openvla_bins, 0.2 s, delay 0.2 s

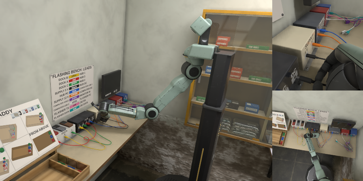R -311 256 1657, -54 73 43, 45 -18 87, 0, tips 22 46 129, 25 63 131, 8 53 82, -14 50 72. Base. Camera 817, 7 -95 -31

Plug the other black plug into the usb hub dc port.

125 127 129 128 128 128 0 128 128 128 128 128 128 128 128 128 128 128 128 128 128 128
